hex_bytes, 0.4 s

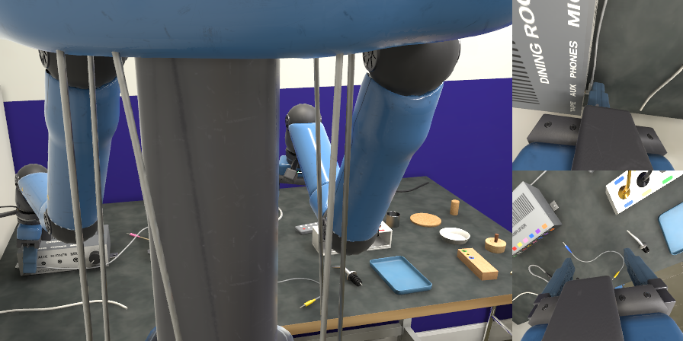R 95 512 1177, -3 98 17, 99 5 -13, 94. L -548 651 1134, -16 99 -6, 23 -2 -97, 0. Base. Camera 688, 0 34 94, 100 0 0

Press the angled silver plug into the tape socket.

8008008008008008000007B5A0A6AA7EC7E280393080D8067F8
